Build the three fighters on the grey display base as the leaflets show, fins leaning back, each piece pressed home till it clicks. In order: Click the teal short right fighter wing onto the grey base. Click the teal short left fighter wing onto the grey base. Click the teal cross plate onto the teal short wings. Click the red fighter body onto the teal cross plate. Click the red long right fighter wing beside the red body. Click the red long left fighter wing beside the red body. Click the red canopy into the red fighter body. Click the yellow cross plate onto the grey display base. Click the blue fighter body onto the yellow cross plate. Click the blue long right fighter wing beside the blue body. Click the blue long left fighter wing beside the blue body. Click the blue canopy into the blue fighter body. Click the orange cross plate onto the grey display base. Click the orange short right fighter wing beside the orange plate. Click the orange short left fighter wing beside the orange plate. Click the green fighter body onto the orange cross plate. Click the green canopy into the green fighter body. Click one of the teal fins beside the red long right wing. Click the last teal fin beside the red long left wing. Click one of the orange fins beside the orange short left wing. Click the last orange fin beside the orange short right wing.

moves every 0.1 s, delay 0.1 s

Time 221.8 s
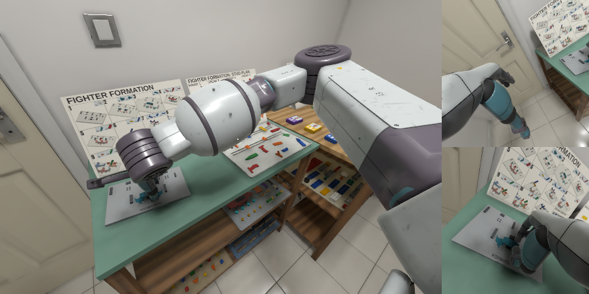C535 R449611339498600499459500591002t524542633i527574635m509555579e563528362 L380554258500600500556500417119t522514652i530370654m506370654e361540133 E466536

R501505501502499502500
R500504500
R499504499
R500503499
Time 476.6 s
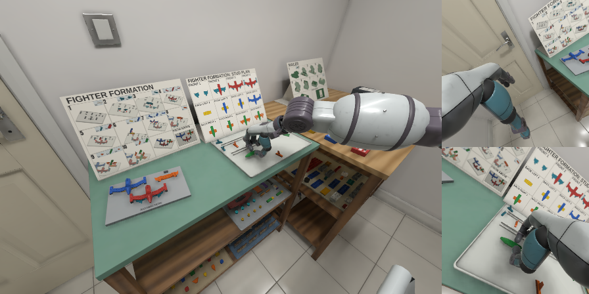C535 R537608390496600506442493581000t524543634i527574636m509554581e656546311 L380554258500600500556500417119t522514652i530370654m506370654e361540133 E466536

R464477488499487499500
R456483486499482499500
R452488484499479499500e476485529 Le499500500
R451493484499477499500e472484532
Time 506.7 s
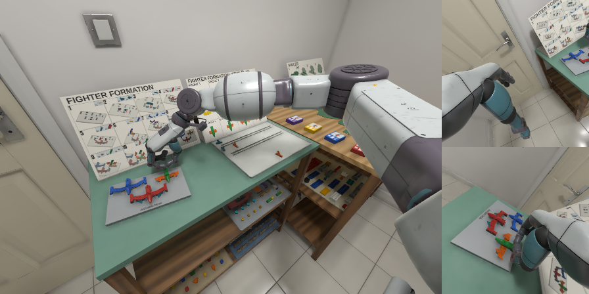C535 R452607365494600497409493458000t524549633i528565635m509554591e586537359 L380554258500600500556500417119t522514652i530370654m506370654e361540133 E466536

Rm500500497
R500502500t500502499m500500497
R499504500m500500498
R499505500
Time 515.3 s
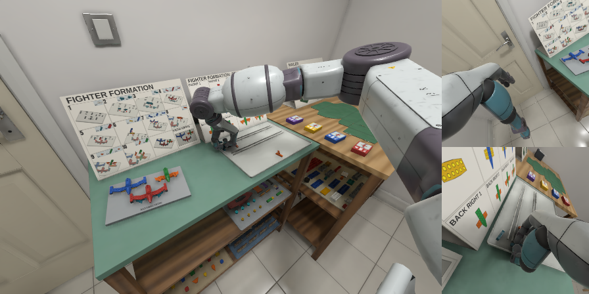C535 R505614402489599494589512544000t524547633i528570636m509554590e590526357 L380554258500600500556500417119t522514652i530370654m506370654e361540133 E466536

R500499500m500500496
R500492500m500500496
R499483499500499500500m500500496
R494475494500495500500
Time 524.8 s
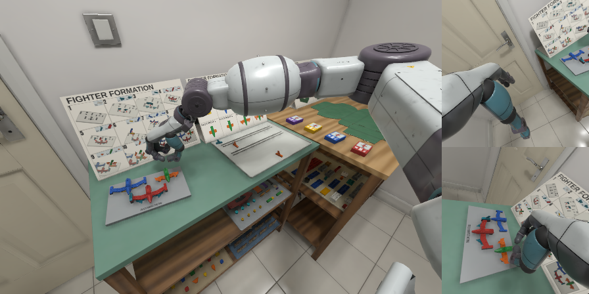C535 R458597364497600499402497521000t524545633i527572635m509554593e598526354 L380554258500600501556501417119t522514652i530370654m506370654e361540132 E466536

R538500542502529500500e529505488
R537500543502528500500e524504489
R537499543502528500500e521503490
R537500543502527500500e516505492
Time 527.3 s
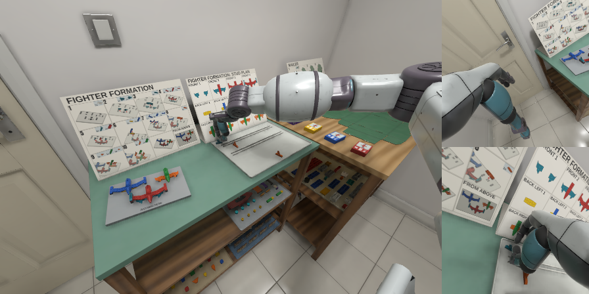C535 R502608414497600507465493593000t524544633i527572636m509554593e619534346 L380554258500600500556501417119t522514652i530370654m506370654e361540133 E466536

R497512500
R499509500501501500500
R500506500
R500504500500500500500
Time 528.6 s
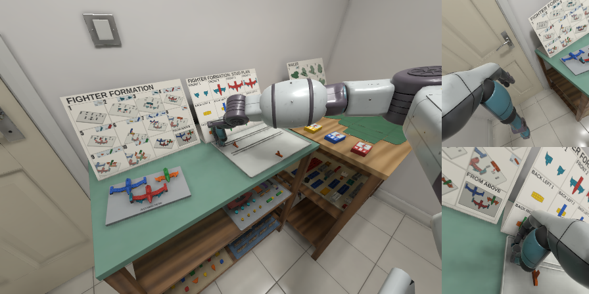C535 R500614414497600508466492594000t524547634i527569637m509554593e617536347 L380554258500600500556501417119t522514652i530370654m506370654e361540133 E466536

Ri501496498
Rm500500496
R500499500m500500496
R500493500m500500496
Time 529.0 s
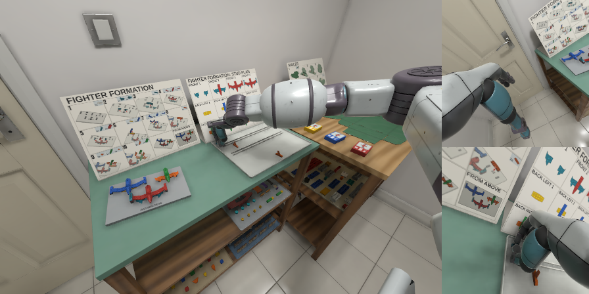C535 R500614414497600507466492594000t524547633i528569636m509553589e617536347 L380554258500600500556500417119t522514652i530370654m506370654e361540133 E466536

R500485499m500500496e501492499
R497477495500503500500
R492472488500506500500m500500496
R485473477499512500500
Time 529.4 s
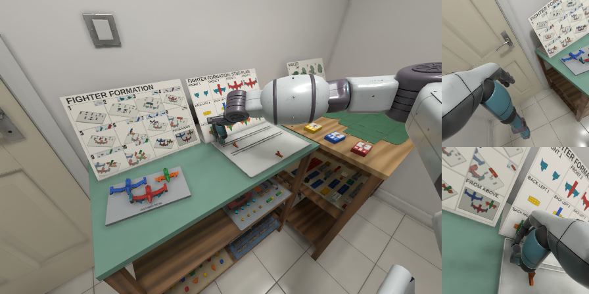C535 R500609413497600508467492594000t524547633i528569636m509554584e618533346 L380554258500600500556500417119t522514652i530370654m506370654e361540133 E466536

R479477468499518499500m500500497e474485512
R474482462499523499500e462482517
R472488460498526499500m500501498e451484520
R473493461498528499500e446486520
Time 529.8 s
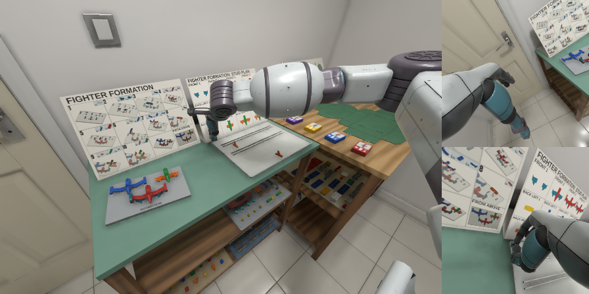C535 R492599402498600507490493599000t524547633i528569636m509554580e609528350 L380554258500600500556500417119t522514652i530370654m506370654e361540133 E466536

R475497463498528499500e443487518
R476500464498528499500m500501499 Le499501500
R476499465498528499500e442495514
R476499465498527499500e442495511
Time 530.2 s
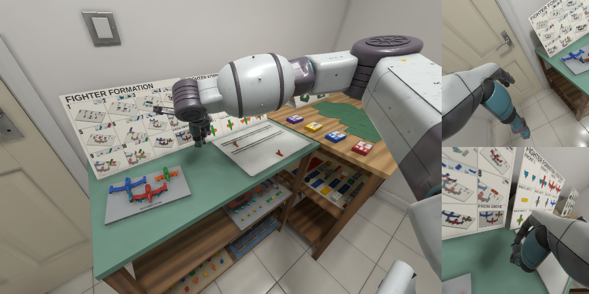C535 R483596386499600505529496596000t524547633i528569636m509555579e588522357 L380553258500600500556500417119t522514652i530370654m506370654e361540133 E466536

R477503464498527499500e440485506
R475500464499528499500e439473501
R475499463499528499500e438469496
R474500461498528500500e440465491
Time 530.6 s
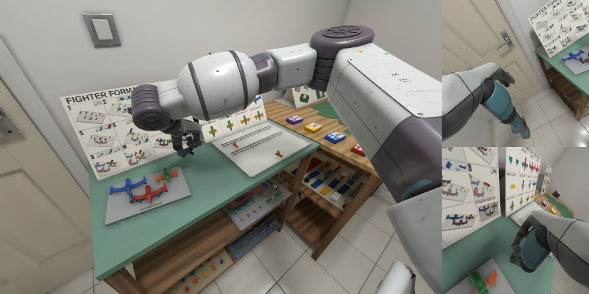C535 R473597371500600503564498577000t524547633i528569636m509556579e565517360 L380554258500600500556500417119t522514652i530370654m506370654e361540133 E466536

R475501462498526500500e445470489
R481501471499519500500e459482491
R488503482499511500500e476490494
R492504488498507500500e486496497
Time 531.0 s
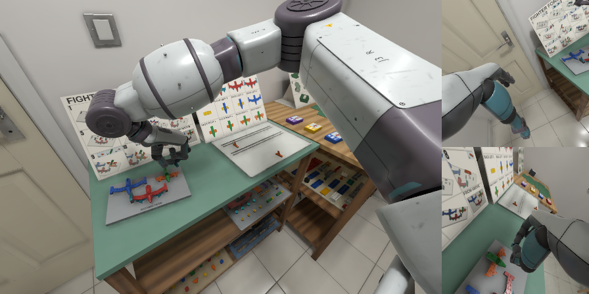C535 R463597357500600502586499551000t524547633i528569636m509556579e544506357 L380554258500600500556500417119t522514652i530370654m506370654e361540133 E466536

R493504489498506500500e485495496
R492503488499506500500e482486492
R491504486499506500500e471458477
R492505487500506500500e460436461
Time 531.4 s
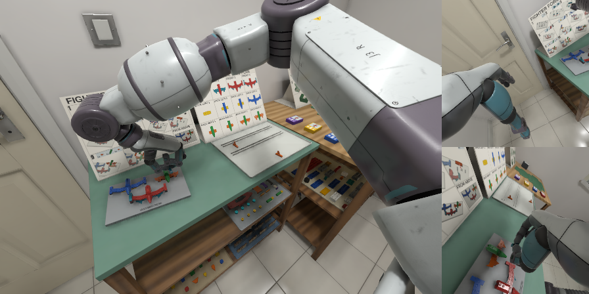C535 R460599352500600500591500542000t524547633i528569636m509556579e537503354 L380554258500600500556500417119t522514652i530370654m506370654e361540132 E466536

R491510487500507501500e453440455
R492516488500507501500e455459460
R496518494e469482476
R499514499e485496491
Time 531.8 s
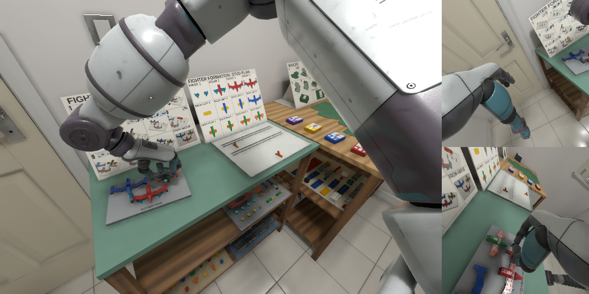C535 R456604347499600501594501533000t524547633i528569636m509556579e519481338 L380554258500600500556500417119t522514652i530370654m506370654e361540133 E466536

R501507501
R501502500500500500500
hold
hold
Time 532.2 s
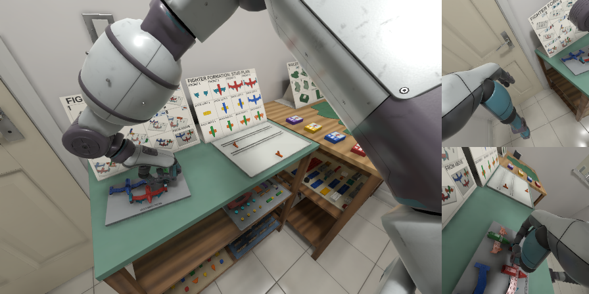C535 R456608346499600500595501532000t524547633i528569636m509556579e515480335 L380554258500600500556500417119t522514652i530370654m506370654e361540132 E466536

R499500500
hold
hold
hold
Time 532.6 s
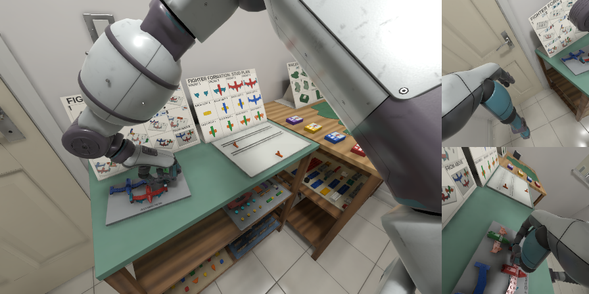C535 R456608346499600500595500532000t524547633i528569636m509556579e515480336 L380554258500600500556500417119t522514652i530370654m506370654e361540132 E466536

hold
R500502499498501500500
R500505498497502499500e502509507
R500506499498502499500
R500505500
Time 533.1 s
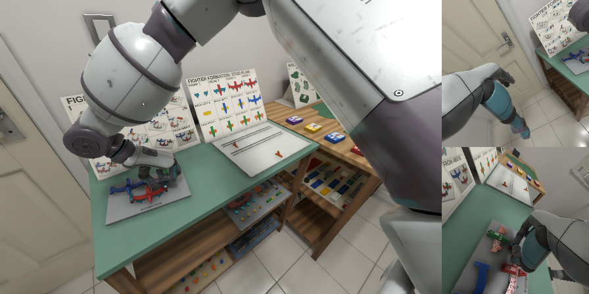C535 R456609345500600498595501531000t524547633i528569636m509556579e515482337 L380554258500600500556501417119t522514652i530370654m506370654e361540133 E466536

R500504500
R500504499
hold
R499502500e497499498
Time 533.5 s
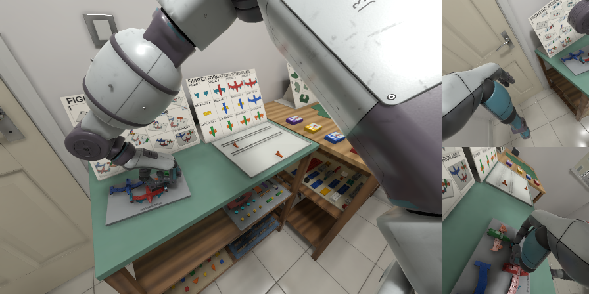C535 R456610345500600498595500530000t524547633i528569636m509556579e515483338 L380554258500600500556501417119t522514652i530370654m506370654e361540133 E466536

Re498499498
R500501501
R501501501
hold
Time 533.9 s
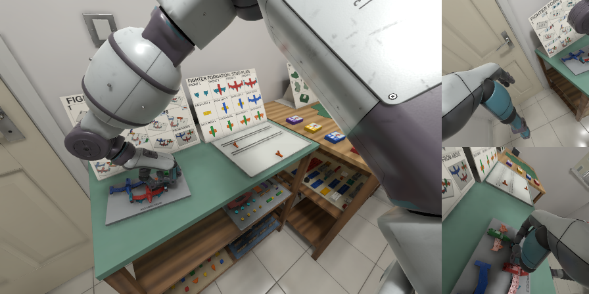C535 R456610345500600498595501530000t524547633i528569636m509556579e514483337 L380554258500600500556501417119t522514652i530370654m506370654e361540133 E466536

R501501499
hold
hold
R500501500
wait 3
R500503500t502506498i501494497
R500504500
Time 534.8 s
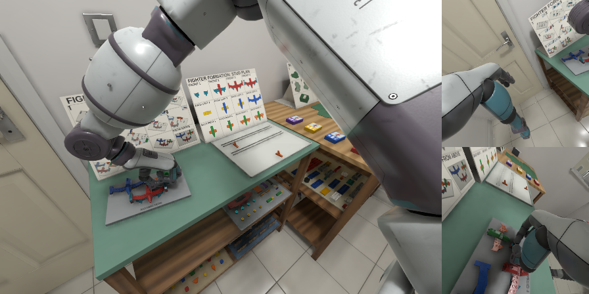C535 R456610345500600498595501530000t524547633i528569636m509556579e514483337 L380554258500600500556501417119t522514652i530370654m506370654e361540133 E466536

R500506500e497500499
R500507501e495500498
R500508501
R500509501
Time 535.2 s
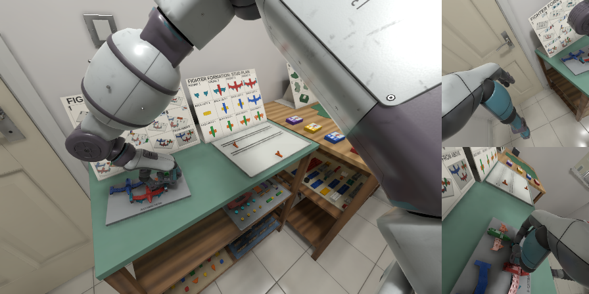C535 R456611345500600498595500530000t525547633i528570636m509556579e513483337 L380554258500600501556501417119t522514652i530370654m506370654e361540133 E466536

hold
Rt501506498i501493497
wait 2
R500504501
R500501501t501505499i501495498
R500501500t500502499i500498499
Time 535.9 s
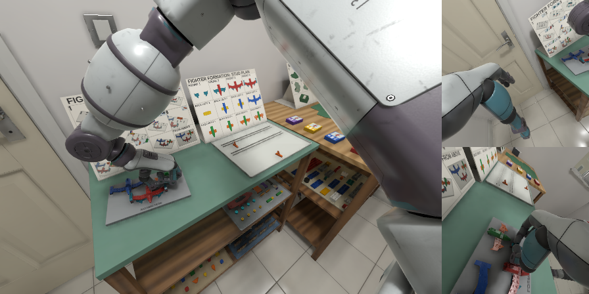C535 R456611345500600498595500530000t524547633i527569635m509556579e513483337 L380554258500600501556501417119t522514652i530370654m506370654e361540133 E466536

R500501500t500499500i500500499
Ri500501500
Rt500498500
Rt500498500i500502500
Rt500497500i500503500
Rt500498500i499503500m500499503
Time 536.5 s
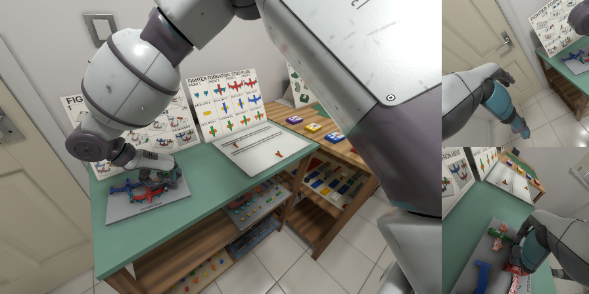C535 R456611345500600498595500530000t524545632i527571635m509556579e513483337 L380554258500600500556501417119t522514652i530370654m506370654e361540133 E466536

Rm500500507
Rm500500507
R500499500t500499501i500501500m500499505
R500496500e505501503
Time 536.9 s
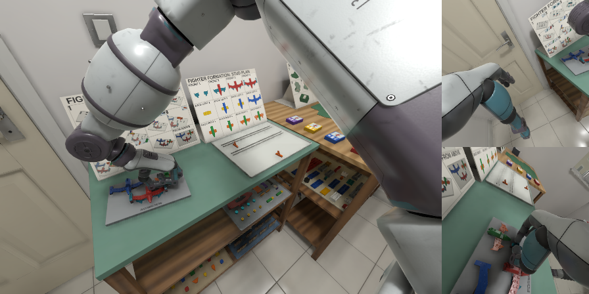C535 R456611345500600498595501530000t524544632i527573635m509555585e513483337 L380554258500600500556501417119t522514652i530370654m506370654e361540133 E466536

R500493500m500499501
R500491500m500500503
R500489500m500500505e508498502
R500486500e511499504
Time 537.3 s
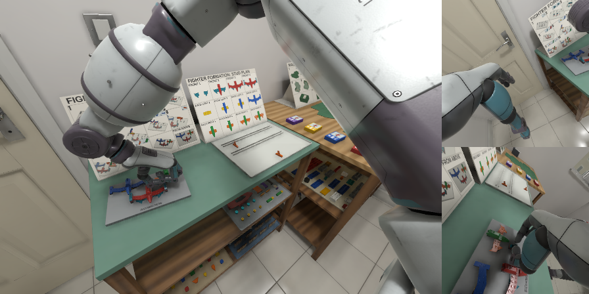C535 R456608345500600498595501530001t524543633i527574635m509554588e515482337 L380554258500600500556500417119t522514652i530370654m506370654e361540133 E466536

R502483501m500500504e514499505
R509480504500499500500e524499509
R519480507t500502500i500498500e536505516
R532484512500497500500t500502499i500498499e551514524
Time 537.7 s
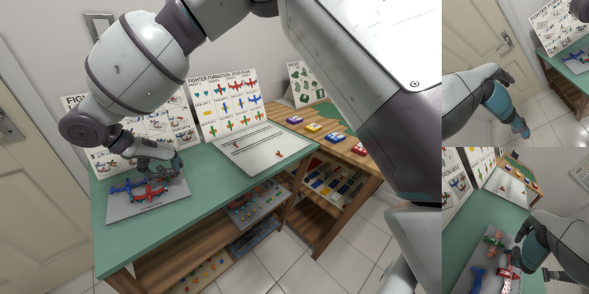C535 R459600346500600498595501531001t524543633i527574635m509554593e522482340 L380554258500600501556501417119t522514652i530370654m506370654e361540133 E466536

R542491517500496500500t500501500i500499500e562526529
R548498519500495500500t500501499i500499499e567533528
R550501520500495500500t500503499i500497499m500500497e565528520
R550501520500494500500t501500500i500499500m500501500e564527514
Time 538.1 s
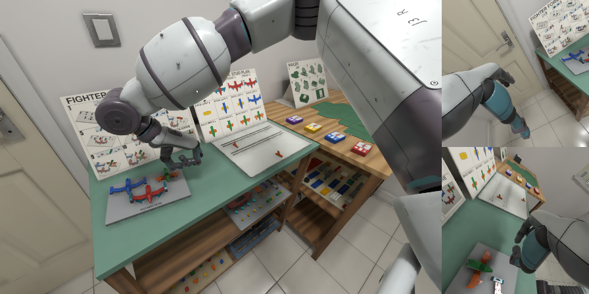C535 R476597353500600498593501537000t524544633i527573635m509554593e546490350 L380554258500600501556501417119t522514652i530370654m506370654e361540132 E466536

R550500519500494500500t500502500i500498500m500500499e562518506
R550501519500493499500t500499501i500502501m500500502e561521503
R550501519501493499500i500501501e563524500
R550501520501493499500e563524496
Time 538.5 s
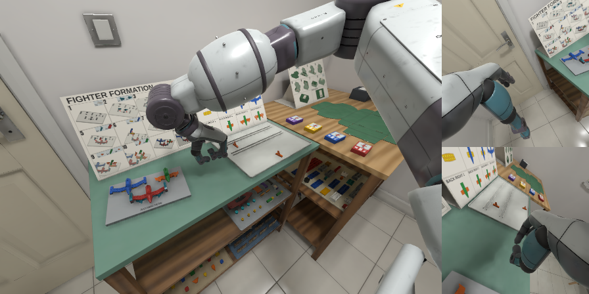C535 R497597361500600498589501545000t524545633i527571635m509554592e573499354 L380554258500600501556501417119t522514652i530370654m506370654e361540133 E466536

R550501520501493500500e564529492
R549500519501493500500t500499500e564530488
R550501518501493500500e564535484
R550500519501493500500e560535480
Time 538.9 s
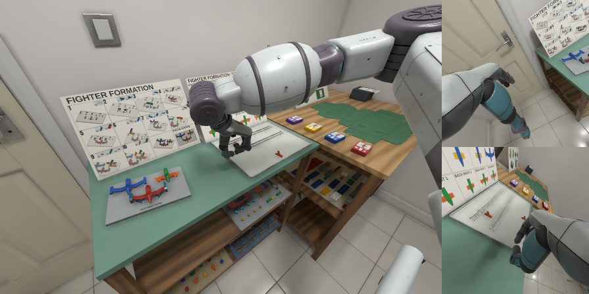C535 R517597369500600499584501554000t524545633i527572636m509554593e600511351 L380554258500600501556501417119t522514652i530370654m506370654e361540132 E466536

R550501519501493500500e558537476
R550501520501493500500e554534472
R550502519501493500500e553534468
R549500520501494500500e549529466
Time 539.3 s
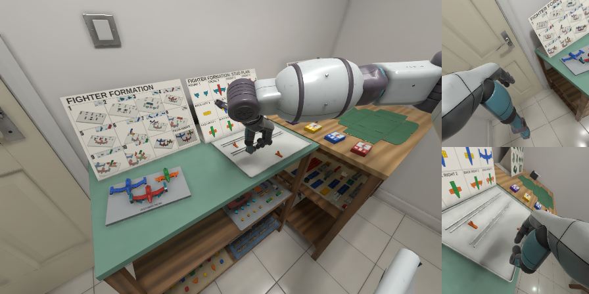C535 R538597378500600499578501563000t524544633i527572636m509554593e625526341 L380554258500600501556501417119t522514652i530370654m506370654e361540132 E466536

R549502519501494500500e544527465
R547504518501495500500e538525467
R544510516501496500500e532523468
R534515514501497500500e523518475
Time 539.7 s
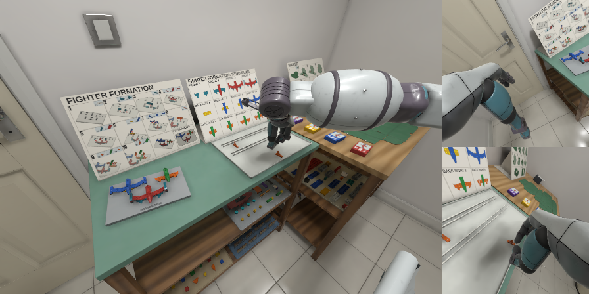C535 R558598385500600499573501569000t524544633i527572636m509554593e643538326 L380554258500600501556501417119t522514652i530370654m506370654e361540133 E466536

R523519510501498500500
R512519505
R505515502
R501509500
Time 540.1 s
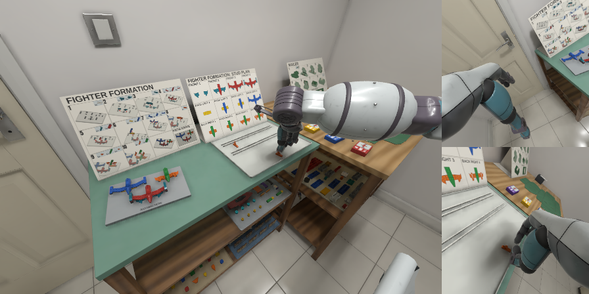C535 R567605389500600500571500571000t524544633i527572636m509554593e651543318 L380554258500600501556501417119t522514652i530370654m506370654e361540133 E466536

R500503500500500500500
hold
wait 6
R498505501
R495509503500499500500
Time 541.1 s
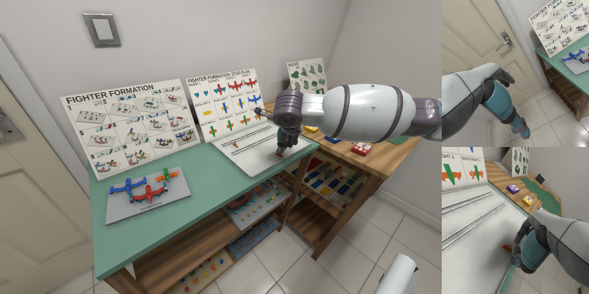C535 R567607389500600500571500571000t524544633i527572636m509554593e651543318 L380554258500600500556500417119t522514652i530370654m506370654e361540133 E466536

R495513503
R496514502
R498512501
R499508501
